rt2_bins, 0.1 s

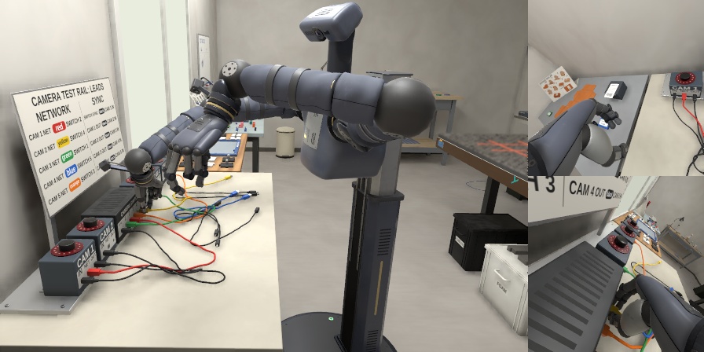R 630 -130 52, 5 -4 -100, -21 -98 3, 9, tips 14 37 123, 22 61 125, 5 61 124, -10 43 56, -22 42 51. L 496 362 297, 4 -6 -100, -82 -58 0, 34, tips 15 -23 124, 24 -71 125, 7 -72 125, -10 -40 66, -22 -39 60. Base. Camera 512 1080 544, -21 -93 -31, -98 22 1

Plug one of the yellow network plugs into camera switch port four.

0 128 128 128 128 128 128 255 128 128 128 128 128 128 128 128 128 128 128 128 128 128 128 128 128 128 128 128 128 166 128 128 128 128 128 128 128 128 128 128 128 128 128 128 128 128 128 128
